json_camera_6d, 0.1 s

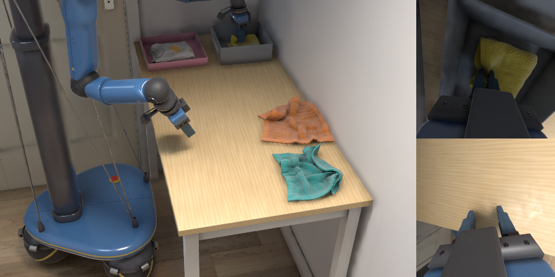R -71 -39 1751, 34 45 83, 47 68 -56, 50. L 141 -433 2345, 10 79 61, 31 55 -77, 11. Base. Camera 1093, 0 -80 -60
{"right": {"position": [-0.071, -0.039, 1.751], "rotation": [0.812, -0.583, -0.016, 0.474, 0.676, -0.564], "gripper": 0.050}, "left": {"position": [0.141, -0.433, 2.345], "rotation": [0.945, -0.267, 0.188, 0.310, 0.555, -0.772], "gripper": 0.011}, "base": [0.000, 0.000, 0.000]}

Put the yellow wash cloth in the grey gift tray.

{"right": {"position": [-0.071, -0.039, 1.751], "rotation": [0.812, -0.583, -0.016, 0.474, 0.676, -0.564], "gripper": 0.050}, "left": {"position": [0.138, -0.430, 2.345], "rotation": [0.945, -0.267, 0.188, 0.310, 0.557, -0.771], "gripper": 0.009}, "base": [0.000, 0.000, 0.000]}
